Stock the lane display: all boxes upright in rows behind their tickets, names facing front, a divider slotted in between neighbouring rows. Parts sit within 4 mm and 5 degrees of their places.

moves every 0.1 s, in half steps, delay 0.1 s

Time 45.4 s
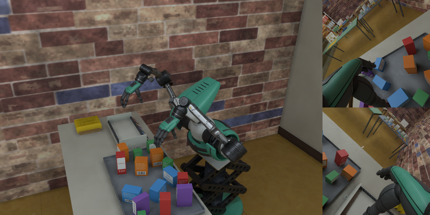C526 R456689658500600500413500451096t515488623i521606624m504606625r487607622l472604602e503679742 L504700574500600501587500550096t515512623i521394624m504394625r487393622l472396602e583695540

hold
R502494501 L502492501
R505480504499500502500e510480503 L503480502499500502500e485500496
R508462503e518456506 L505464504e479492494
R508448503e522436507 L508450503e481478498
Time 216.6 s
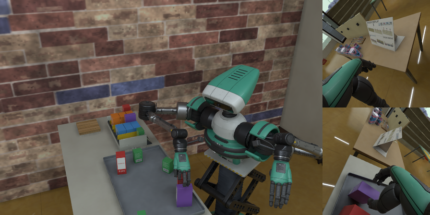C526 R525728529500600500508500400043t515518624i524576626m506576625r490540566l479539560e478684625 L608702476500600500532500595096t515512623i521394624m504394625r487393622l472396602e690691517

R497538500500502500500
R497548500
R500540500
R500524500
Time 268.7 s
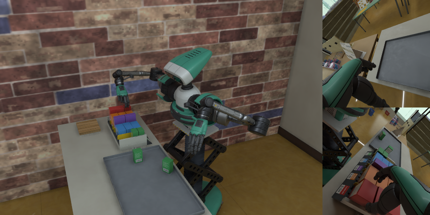C526 R432725733501600501536501407064t515506625i524586626m506586626r491540561l478540554e487692797 L540702564500600500548500588096t515512623i521394624m504394625r487393622l472396602e628691591

R461524483r500500502
R482532491r500500502
R495532496l500500501
R500522500
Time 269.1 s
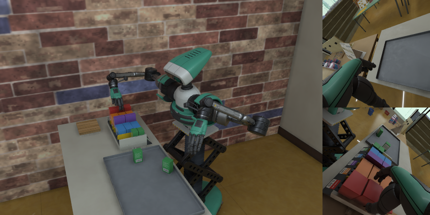C526 R423729729502600502537501407065t515507625i524586626m506587626r491540565l479539559e479691794 L540702564500600500548500588096t515512623i521394624m504394625r487393622l472396602e628691591

Rr499500501
hold
hold
R502496501t500504500i500496500m500495500
hold
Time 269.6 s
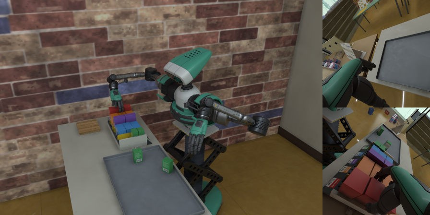C526 R424732729501600501536501407064t515507625i524586626m506586626r490540566l479539560e479691794 L540702564500600500548500588096t515512623i521394624m504394625r487393622l472396602e628691591

R500496500t500504500m500495500
Rt500504500i500496500m500494500
R500496500i500496500m500494500
R502494501t500504500i500495500m500494500
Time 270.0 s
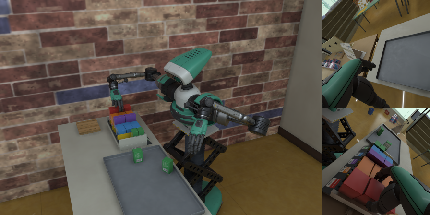C526 R424731729501600501537501407053t516512625i524581626m506579626r490540566l479539560e479691794 L540702564500600500548500588096t515512623i521394624m504394625r487393622l472396602e628691591

R502494504t499504500i500495500m500499500
Rt500499500i500494500m500500499
R500502503t500500499i500499500m500498499
R499506502t501508499i500497499m500494498r500500499l500500499
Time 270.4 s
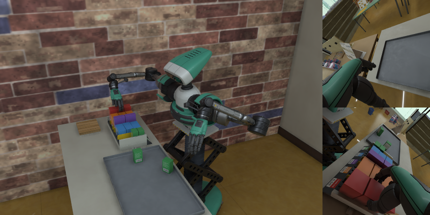C526 R424730729501600501536501407049t515512625i524576626m506577626r490540566l479539560e480691794 L540702564500600500548500588096t515512623i521394624m504394625r487393622l472396602e628691591

R499506502t501516498i499494499m500492498r500500497l500500497
Rt501519498i499492499m500490498l501500497
Rt501517498i499492499r500500497
Rt501517498i499490499m500489498r500500497l501501498
